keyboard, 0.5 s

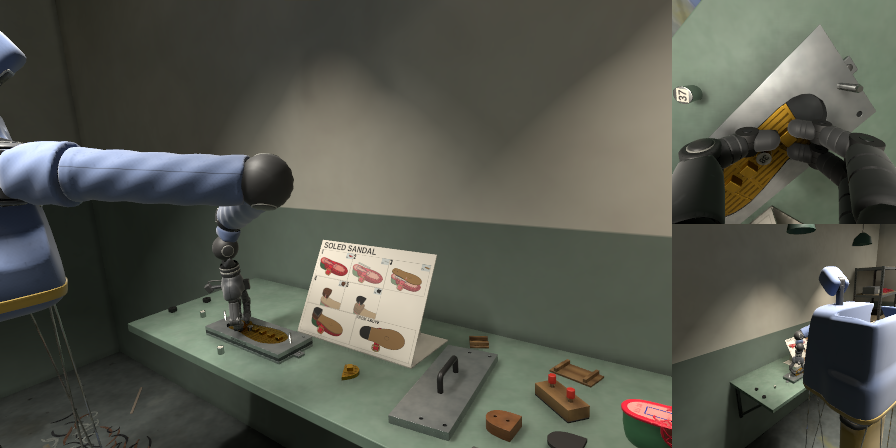R -346 584 1405, 4 99 13, -2 -13 99, 8, tips 0 -16 158, 15 14 160, -15 15 160. Base. Camera 620, -2 20 98, 100 8 0

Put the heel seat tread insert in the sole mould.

> d2 f5 k2 j2 x8
